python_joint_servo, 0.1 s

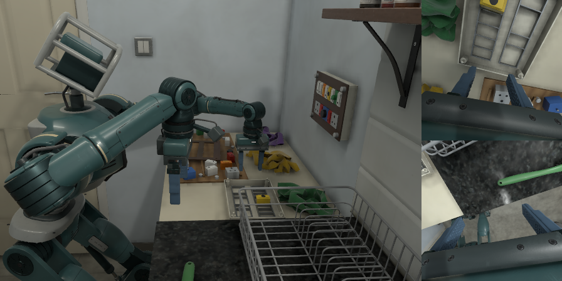R joints 130 61 -98 104 -63 111 -133, 382 -298 249, 0 0 -100, 0 -100 0, 110. L joints 96 24 -89 67 94 -96 -39, 571 148 90, 0 0 -100, -99 -15 0, 58. Torso joints 259. Base. Camera 488 -971 617, -5 93 -36, 100 6 2
right.servo_j([2.272, 1.058, -1.710, 1.820, -1.105, 1.937, -2.316])
right.gripper.move(0.110)
left.servo_j([1.683, 0.420, -1.551, 1.167, 1.637, -1.672, -0.673])
left.gripper.move(0.058)
torso.move(0.259)
base.move(0.000, 0.000, 0.000)

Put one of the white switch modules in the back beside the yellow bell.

left.servo_j([1.676, 0.632, -1.531, 1.351, 1.634, -1.691, -0.664])
